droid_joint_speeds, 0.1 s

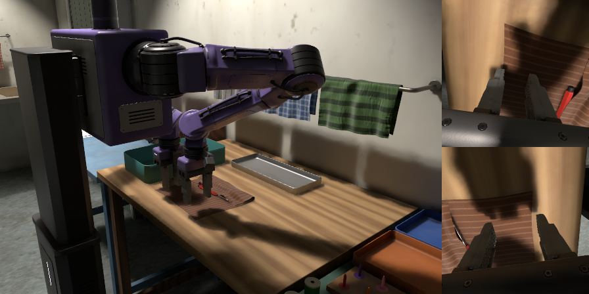R joints 92 33 47 140 -103 -74 46, 229 -109 54, 0 0 -100, -100 1 0, 58. L joints 62 29 73 130 -97 -101 47, 232 41 42, 0 0 -100, 100 -1 0, 32. Torso joints 823. Base. Camera -330 -939 536, 58 75 -32, 79 -62 -1

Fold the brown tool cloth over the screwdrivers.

[-0.05, 0.00, 0.03, -0.03, 0.04, -0.02, -0.01, 0.41, 0.00, 0.00, 0.00, 0.00, 0.00, 0.00, 0.00, 0.66, -0.002, 0.000, 0.000, 0.00]
